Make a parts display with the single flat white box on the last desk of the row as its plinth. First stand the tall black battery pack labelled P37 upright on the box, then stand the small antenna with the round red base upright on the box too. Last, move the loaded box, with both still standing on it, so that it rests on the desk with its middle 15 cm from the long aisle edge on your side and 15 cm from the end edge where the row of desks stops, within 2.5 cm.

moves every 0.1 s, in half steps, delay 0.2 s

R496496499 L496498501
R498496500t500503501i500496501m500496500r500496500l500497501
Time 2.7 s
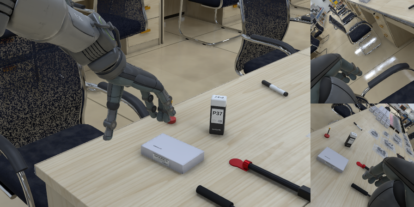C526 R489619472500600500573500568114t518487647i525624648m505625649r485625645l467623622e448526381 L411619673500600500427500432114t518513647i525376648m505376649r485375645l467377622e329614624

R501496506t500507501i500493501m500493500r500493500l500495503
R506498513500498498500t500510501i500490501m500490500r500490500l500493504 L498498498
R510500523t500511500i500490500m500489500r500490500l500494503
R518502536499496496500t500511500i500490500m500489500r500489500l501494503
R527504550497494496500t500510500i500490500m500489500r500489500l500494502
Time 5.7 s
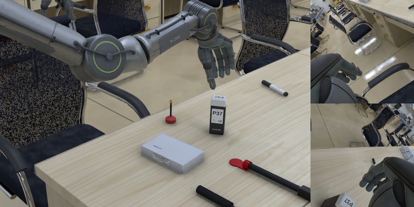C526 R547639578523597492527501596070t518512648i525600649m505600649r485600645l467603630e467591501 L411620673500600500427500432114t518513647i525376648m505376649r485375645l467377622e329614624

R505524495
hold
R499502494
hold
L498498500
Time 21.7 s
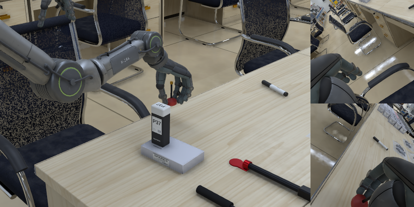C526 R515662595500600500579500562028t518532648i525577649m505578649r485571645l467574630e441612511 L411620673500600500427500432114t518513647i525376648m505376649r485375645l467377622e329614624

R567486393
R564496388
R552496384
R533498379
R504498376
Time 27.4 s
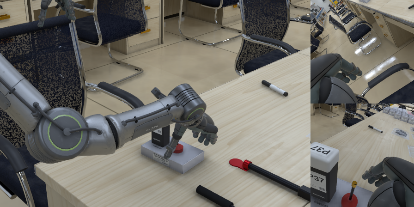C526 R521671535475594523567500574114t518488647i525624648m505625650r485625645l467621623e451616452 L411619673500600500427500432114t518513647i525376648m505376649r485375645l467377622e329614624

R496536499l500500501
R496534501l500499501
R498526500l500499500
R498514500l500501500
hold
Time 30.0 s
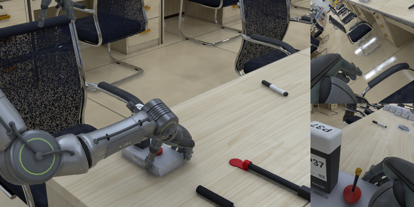C526 R499679530476594524570500571093t519502649i525613650m504613650r485612645l468609629e434625442 L411619673500600500427500432114t518513647i525376648m505376649r485375645l467377622e329614624

R403498480500504502500
R410498481500504502500t498527499
R420496483500504500500
R433498485
R448498490
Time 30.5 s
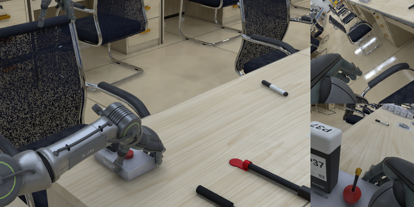C526 R482679526477594525573500569093t518502649i525613650m504613650r485612645l468609629e417631433 L411619673500600500427500432114t518513647i525376648m505376649r485375645l467377622e329614624

R462498492500500502500
hold
Rt499526499i500485501m501492499
hold
hold
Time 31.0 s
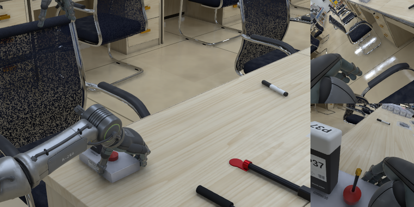C526 R474679525476594525573500568093t518502648i525612650m504613649r485612644l468609629e410632431 L411619673500600500427500432114t518513647i525376648m505376649r485375645l467377622e329614624

Rt499513501i500493501m500496501r500498500l500501500
R496498499t500501500i500501500m500500501r500501500l500501500
Rt500499500m500501500
Rr500501500
R498498500t499500500i500500501m500501500l500502499
R498496500i500501500r500501500
R501486496t500496500i500504500m500505500r500505500l500506498
R505470491t500491500i500507499m500508500r500509500l500508497
R513446484t500487498i500507499m500509500r500510500l499514494
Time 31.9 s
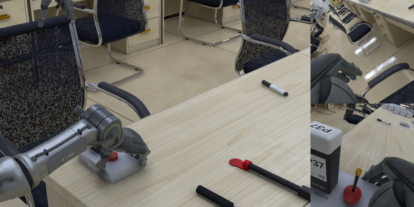C526 R474679524476594525573501568100t518498648i525616650m504616649r485615644l469608629e410632430 L411619673500600500427500432114t518513647i525376648m505376649r485375645l467377622e329614624

R520424476t500492499i500505499l498511495
R529404469l498507496
R534396462
R534402462
R529414465
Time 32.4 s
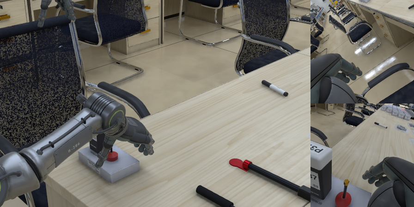C526 R479663519476594525573500568114t518487647i525625648m504625650r485625645l466622623e421624421 L411619673500600500427500432114t518513647i525376648m505376649r485375645l467377622e329614624

R520436474
R513454482
R507474491
hold
hold
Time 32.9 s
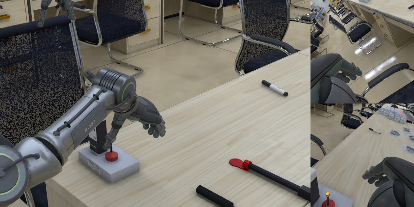C526 R484650514476594525573501568114t518487647i525625648m504625650r485625645l466623622e431614412 L411619673500600500427500432114t518513647i525376648m505376649r485375645l467377622e329614624

hold
hold
hold
hold
hold
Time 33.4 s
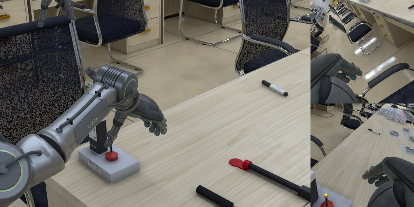C526 R484649514476594525573501568114t518487647i525625648m504625650r485625645l466623622e432613412 L411619673500600500427500432114t518513647i525376648m505376649r485375645l467377622e329614624

hold
hold
hold
hold
hold
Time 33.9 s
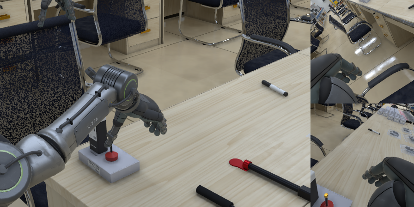C526 R484649514476594525573501568114t518487647i525625648m504625650r485625645l466623622e432613412 L411619673500600500427500432114t518513647i525376648m505376649r485375645l467377622e329614624

done
